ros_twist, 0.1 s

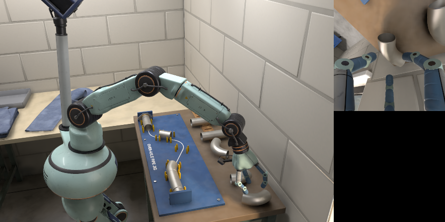R 451 -571 73, 17 -32 -93, 97 22 10, 60, tips 0 -38 147, 33 19 146, -33 20 147. Base. Camera -200 -1234 861, 38 80 -46, 90 -44 -4

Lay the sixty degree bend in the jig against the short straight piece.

twist: {linear: {x: 0.008, y: -0.011, z: -0.012}, angular: {x: -0.01, y: 0.05, z: -0.01}}
gripper: {position: 0.060}
thumb: {thumb_x: 0.000, thumb_y: 0.000, thumb_z: 0.000}
index: {index_x: 0.000, index_y: 0.000, index_z: 0.000}
middle: {middle_x: 0.000, middle_y: 0.000, middle_z: 0.000}
cmd_vel: {linear: {x: 0.000, y: 0.000}, angular: {z: 0.00}}
